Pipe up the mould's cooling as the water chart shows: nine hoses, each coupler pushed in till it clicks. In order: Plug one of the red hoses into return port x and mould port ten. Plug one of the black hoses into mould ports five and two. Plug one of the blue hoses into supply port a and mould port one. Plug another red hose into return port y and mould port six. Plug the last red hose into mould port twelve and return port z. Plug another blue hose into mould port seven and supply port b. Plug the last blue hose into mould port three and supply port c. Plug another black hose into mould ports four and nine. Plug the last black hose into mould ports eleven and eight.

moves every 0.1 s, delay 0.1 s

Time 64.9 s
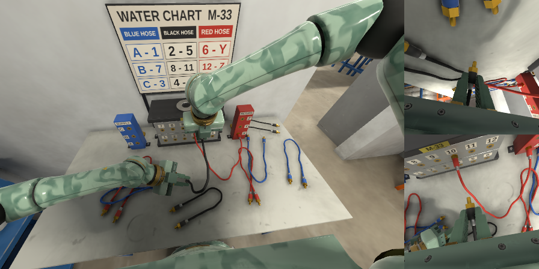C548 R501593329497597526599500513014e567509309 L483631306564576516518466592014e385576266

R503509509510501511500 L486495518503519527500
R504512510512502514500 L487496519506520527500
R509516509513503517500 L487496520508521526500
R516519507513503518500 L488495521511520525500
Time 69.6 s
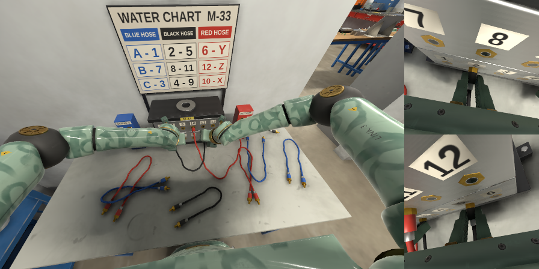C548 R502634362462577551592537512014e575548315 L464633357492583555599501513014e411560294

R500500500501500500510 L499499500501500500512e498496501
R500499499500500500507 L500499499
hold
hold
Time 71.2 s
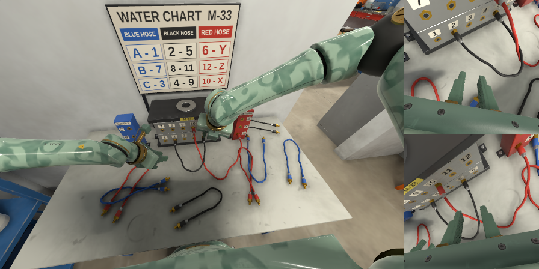C548 R508603337494594534598512482032e573514311 L458620324537582543575501434023e379546271

R498504470486507496500 L494530470500524499500e494505491
R498504485492504498500 L496532483500513499500e499514497
L498526493e502514501
L500514498499501500500e503509502
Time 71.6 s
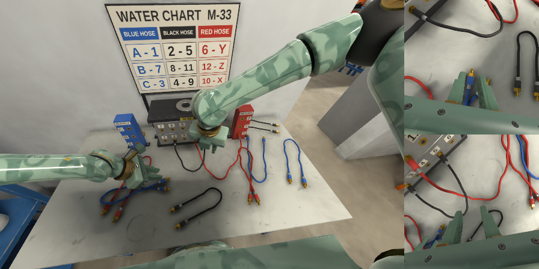C548 R506603323504599514595501469032e565512310 L455630311551582528547501412023e375546266

R501500499 Le501503501
R501500499 L500500500
hold
L500500500
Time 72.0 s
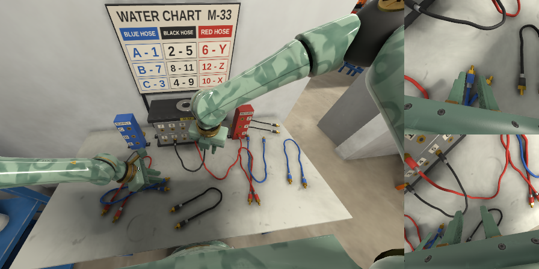C548 R506604323504599513595500469032e565512311 L455634311551582526546500411023e375548266

L502504500500499500500
L505509501500498501500
L505515501
L503518500500499501500
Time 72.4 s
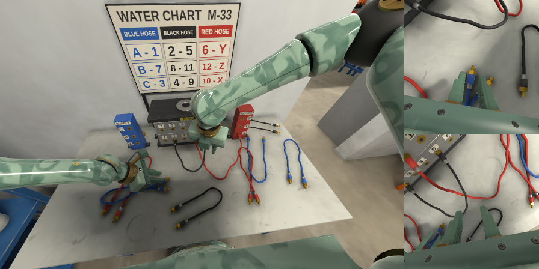C548 R506603323504599513595500469032e565512311 L456636311550582527547500412023e376550267

L501516500
L501512499500499500500
L500508500
L500505500
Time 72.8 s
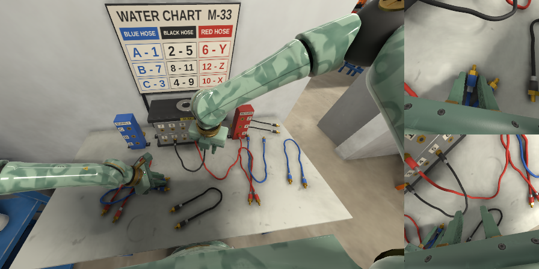C548 R506604323504599513595500469032e565512311 L457643311549583527548500412023e378556268

hold
L500502499500500500477
hold
hold
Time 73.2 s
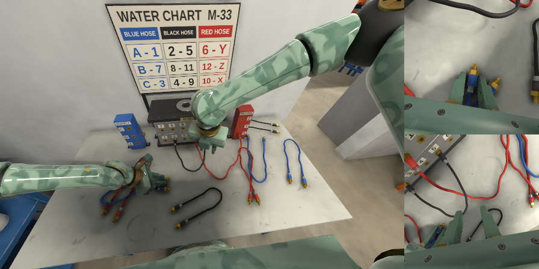C548 R506603323504599513595500469032e565512311 L457644312549582528548501412016e378557268

hold
hold
hold
L500491500
L500479501500499500500
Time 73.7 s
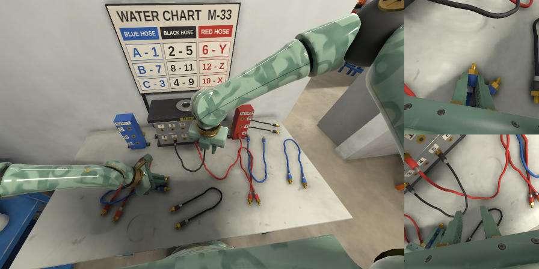C548 R506604323504599513595500469032e565512311 L457644311549582528548501412015e378557268

L500465504500496501500
L499457507499493502500
L499450510498491503500e497469502
L500446512497490504500
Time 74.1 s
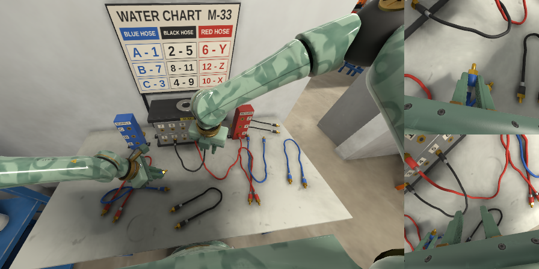C548 R506603323504599513595500469032e565512311 L456629314546583531555501416015e376550266

L500444513496489504500
L499443513496488504500
L499443512496488504500
L500443511496488504500
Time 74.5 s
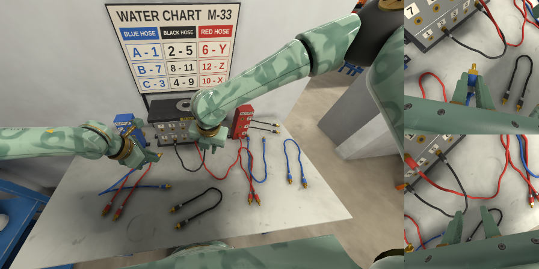C548 R506604323504599513595500469032e565512311 L456606319536587534568500426015e376535268

L500442510496488504500
L499442509496489504500
L499441508496490504500e513457498
R500498499 L499441507496490504500
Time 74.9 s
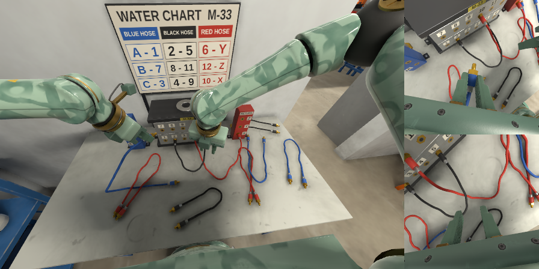C548 R506604323504599513595500469032e565512311 L455582323527590534579500439015e379520268

R499493497498501501500 L499442506496490503500
R497490495496503503500 L499441506495490503500
R494495490490506507500 L499440505495490503500
R490503484485509510500 L499440504496491503500
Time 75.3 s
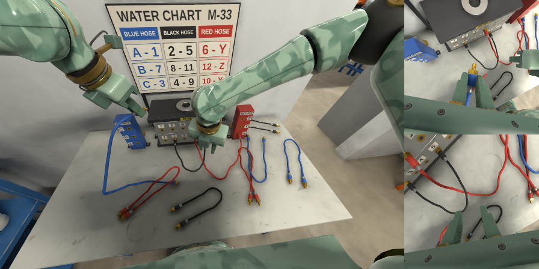C548 R505601322501600509594502467032e567511310 L455557325518593531587500450015e385504266

R488510481482511513500 L499441504496491502500
R486515479481512515500 L501442502496491502500
R485518479481512517500 L511447495496490502500
R485518480481512519500 L522453487496490502500e530472497
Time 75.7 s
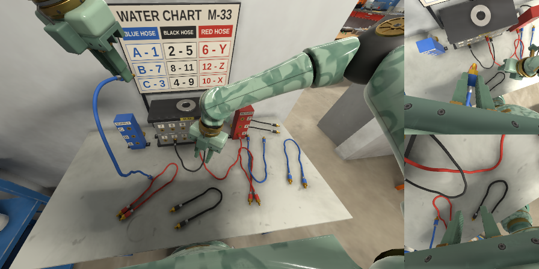C548 R500606313482597484587508451032e573520312 L455533326512595528593500462015e393491264

R485518480483512520500 L527463482497491502500e525482501
R485519479484512520500 L524473481498493501500e520487501
R484518478486512520500 L517486484498496500500e512492500
R483518478489513521500 L512498486499497500500e505498501
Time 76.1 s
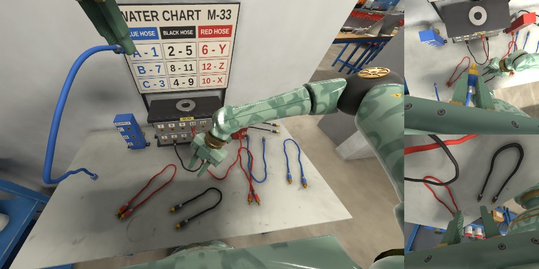C548 R493614305453582468573516434032e583538312 L464519319507596526596500473015e403483263

R483518476492514521500 L512523484500497500500e496507506
R483517475495514519500 L513543482500497500500
R484515478498513515500 L509545484
R485513480499511511500 L505539489499499499500
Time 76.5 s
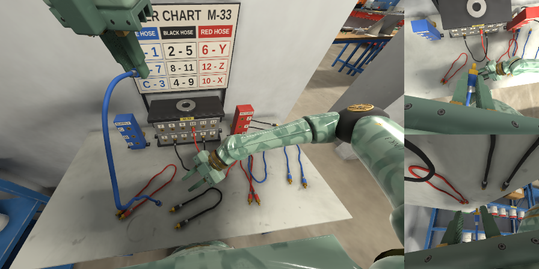C548 R486622295427562472553526420032e591556307 L470531313506596526597501477015e403484265

R485510480500508509500e502532488 L503535492499499499500
R483512482500507507500e507553476 L502530495
R482516487501506505500e501555473 L502525496
R482515490501504503500e493539482 L501523498
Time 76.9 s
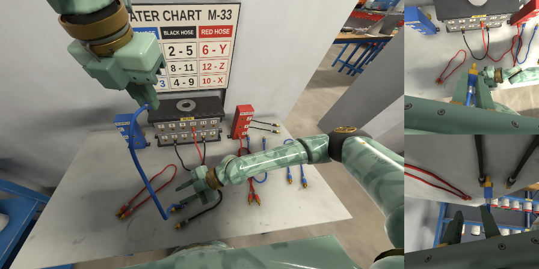C548 R479627287417553481540531414032e592569302 L471545310506596526598500479015e401488268

R485512492 L499524499
R490507495 L499518500
hold
hold
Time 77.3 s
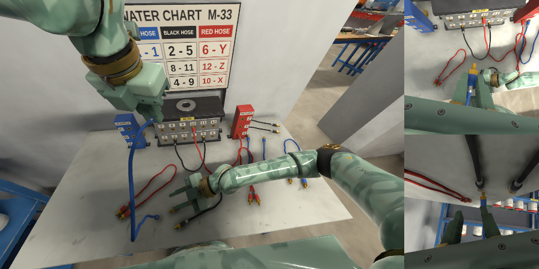C548 R474631284416552483538533413032e589581297 L471553310506597525598499478015e401491271

L500499499
hold
hold
hold
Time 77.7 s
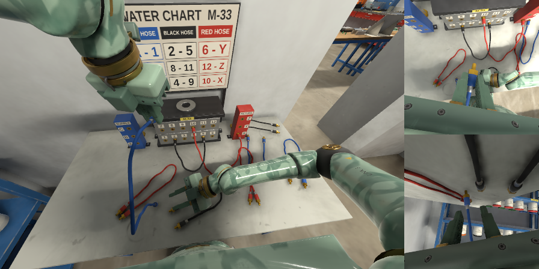C548 R474631285416552483538533414032e588581297 L471553310506596526598499478015e401492271

hold
hold
R500500500
hold
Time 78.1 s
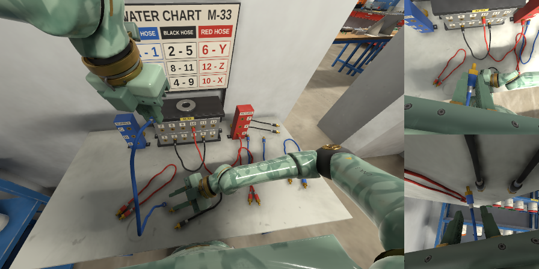C548 R474631285416551483538533414032e588581297 L471553310506597525598499478015e401492271

hold
hold
hold
hold
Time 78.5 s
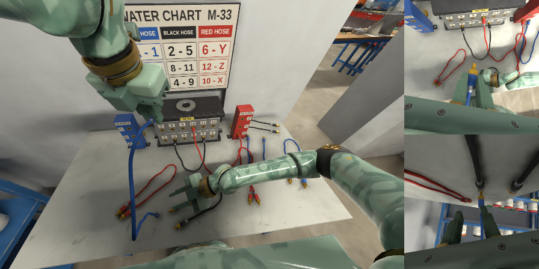C548 R474631285416552483538533414032e588581297 L471553310506597525598500478015e401492271

hold
hold
hold
hold
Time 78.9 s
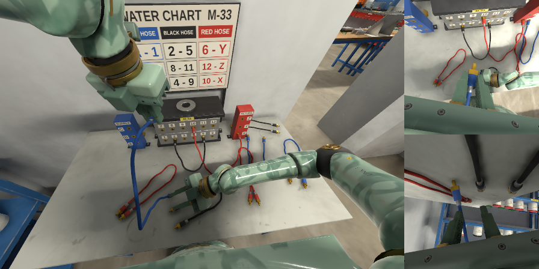C548 R474631285416552483538533414032e588581297 L471553310506596526598500478015e401492271

hold
hold
hold
hold
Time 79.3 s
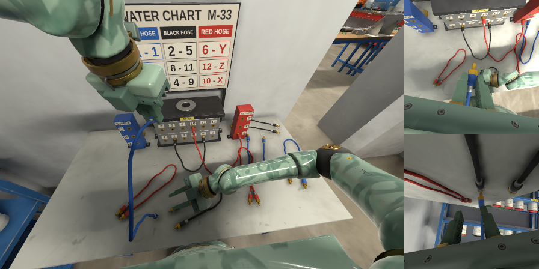C548 R474631285416552483538533414032e588581297 L471553310506597525598500478015e401492271

hold
hold
hold
hold
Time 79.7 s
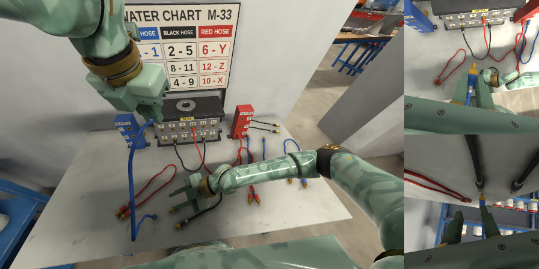C548 R474631285416552483538533414032e588581297 L471553310506597525598500478015e401492271

R495503495497500499500
R490508490495500498500
R485512486492499497500
R481514484491499497500
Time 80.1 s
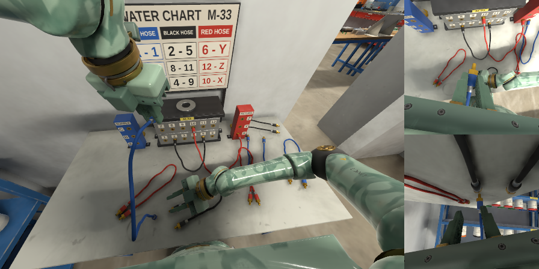C548 R471633282417552480539528412032e586582297 L471553310506597525598500478015e401492271

R478512483492500498500
R477509483494500498500
R480505487496500499500
R484502491
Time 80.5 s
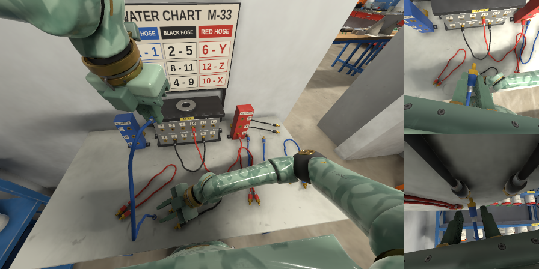C548 R462638275419552474540517410032e576587297 L471553310506597525598500478015e401492271

R490500495
R494499497
hold
hold
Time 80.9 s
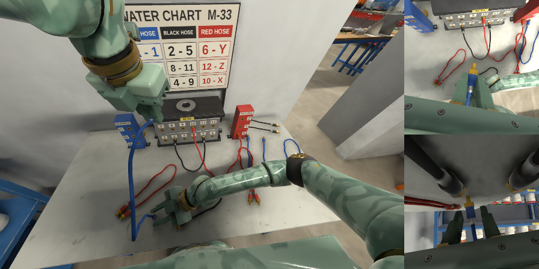C548 R458638273419552473540516410032e571590296 L471553310506597525598500478015e401492271

hold
R500500500500500499468
hold
R500499500500500500500
hold
